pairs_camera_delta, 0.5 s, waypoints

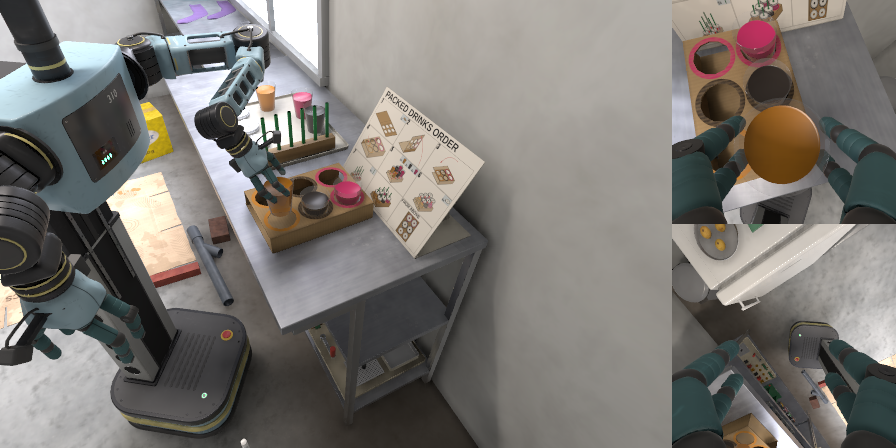R -333 162 557, -1 71 70, -100 -5 3, 84, tips 18 -50 132, 19 50 131, -19 50 131, -19 -50 131. L -146 -97 999, 48 55 69, 21 69 -69, 67, tips 18 40 131, 19 -43 131, -19 -42 131, -19 38 131. Base. Camera 1698, 1 -71 -70

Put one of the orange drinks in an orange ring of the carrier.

R: position x=-1 y=+1 z=+0 index index_x=+0 index_y=+0 index_z=+0 middle middle_x=+0 middle_y=+0 middle_z=+0 ring ring_x=+0 ring_y=+0 ring_z=+0 | L: position x=-1 y=+5 z=+7 rotation rx=-0.2 ry=+0.1 rz=+0.2 grip=-15 thumb thumb_x=+0 thumb_y=-7 thumb_z=+0 index index_x=+0 index_y=+11 index_z=+0 middle middle_x=+0 middle_y=+12 middle_z=-1 ring ring_x=+0 ring_y=-12 ring_z=-1 | base forward=+0 left=+0 turn_left=+0.0
